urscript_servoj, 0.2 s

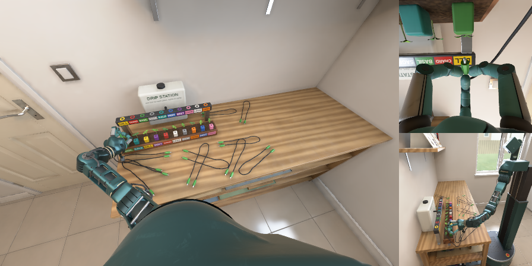R joints -43 39 64 -60 -89 2, 666 290 150, 98 1 -21, 10 85 51, 6, tips 0 -13 136, 13 7 136, -6 3 130. Torso joints 638. Base. Camera 104 -19 708, 62 -15 -77, -24 -97 0
servoj([-0.7572, 0.6806, 1.1175, -1.0402, -1.5543, 0.0334])
rq_move(244)
set_thumb([0.000, -0.013, 0.136])
set_index([0.013, 0.007, 0.136])
set_middle([-0.006, 0.003, 0.130])
set_torso([0.638])
set_base([0.000, 0.000, 0.0000])

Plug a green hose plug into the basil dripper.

servoj([-0.7521, 0.6860, 1.0656, -1.0353, -1.5237, 0.0782])
rq_move(255)
set_thumb([0.000, -0.007, 0.132])
set_index([0.003, 0.002, 0.129])
set_middle([-0.006, 0.003, 0.131])
set_base([0.000, 0.000, -0.0001])
